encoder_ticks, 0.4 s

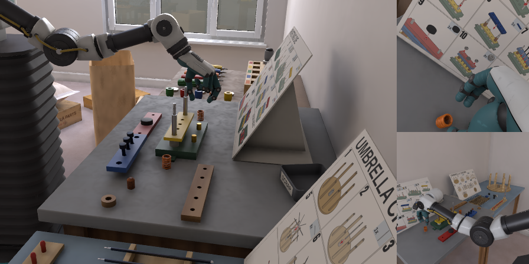R joints 52 -4 59 -10 -71 12, 700 -210 873, 0 0 -100, 99 -16 0, 36, tips 15 21 125, 23 72 125, 6 72 125, -10 40 67, -21 39 60. Torso joints 307. Base. Camera 675 -1300 1232, 2 92 -40, 100 -1 3
2643,2001,2718,1932,1238,2180,36,15,21,125,23,72,125,6,72,125,-10,40,67,-21,39,60,307,0,0,2048

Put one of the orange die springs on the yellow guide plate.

2630,2003,2693,1932,1277,2185,28,15,29,124,23,70,125,6,70,125,-10,40,65,-21,39,58,307,0,0,2048
